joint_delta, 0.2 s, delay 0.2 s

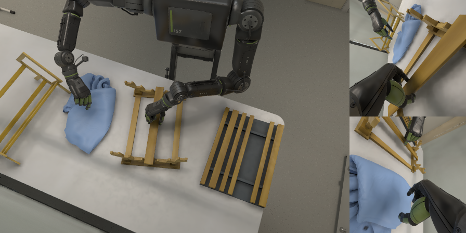R joints -47 68 25 104 103 -37 -90, 355 -453 850, 39 -19 -90, 44 90 0, 34, tips 15 13 125, 15 80 125, 6 43 75, -10 40 67, -21 39 60. L joints 15 7 -57 105 13 -62 -31, 357 -107 806, 42 2 -91, -11 99 -2, 22, tips 14 -20 124, 15 -70 125, 6 -45 63, -11 -43 56, -22 -42 51. Torso joints 469. Base. Camera 889 120 2009, -43 -10 -90, -21 98 -1

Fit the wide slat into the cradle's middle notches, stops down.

R497500502503497501504499t500500500i500500500m500500500r500500499l500500499 L500503501502502500499485t500482496i503517496m500500500r500501500l501501500 B500500500
